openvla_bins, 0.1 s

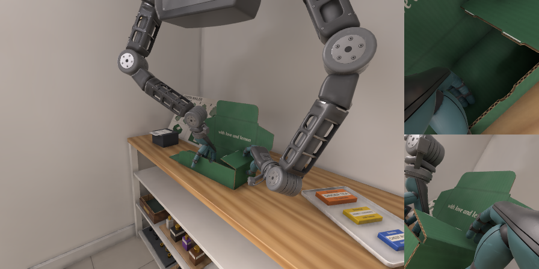R 178 107 776, -20 37 91, 1 -93 38, 54, tips 17 6 124, 24 75 125, 6 75 125, -10 40 66. L 4 137 863, -30 95 7, -74 -18 -65, 68, tips 14 4 124, 20 -77 124, 5 -80 124, -10 -41 65. Base. Camera 1185, 3 -96 -29

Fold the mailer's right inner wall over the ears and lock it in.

127 128 128 125 117 120 103 127 130 128 128 128 128 128 128 128 128 128 128 128 128 128 128 128 128 195 128 128 128 128 128 128 128 128 128 128 128 128 128 128 128
